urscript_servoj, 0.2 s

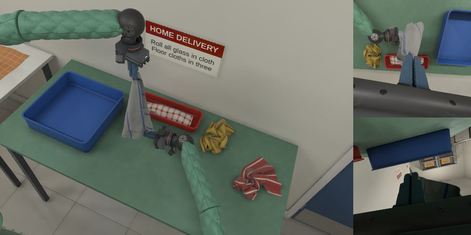R joints 58 39 -68 89 136 -52 -78, 822 -30 969, -8 96 -26, -100 -9 0, 2. L joints 122 23 -95 87 119 -98 61, 758 -18 1412, 0 0 -100, 8 100 0, 2. Torso joints 717. Camera 115 -472 2140, 58 24 -78, 47 -88 8
servoj([1.0097, 0.6837, -1.1790, 1.5543, 2.3763, -0.8997, -1.3599]) # right
rq_move(251) # right
servoj([2.1287, 0.3972, -1.6607, 1.5244, 2.0684, -1.7154, 1.0593]) # left
rq_move(249) # left
set_torso([0.717])

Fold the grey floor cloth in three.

servoj([1.0093, 0.6836, -1.1782, 1.5541, 2.3775, -0.9005, -1.3598]) # right
rq_move(248) # right
servoj([2.1288, 0.3973, -1.6605, 1.5244, 2.0682, -1.7155, 1.0584]) # left
rq_move(248) # left
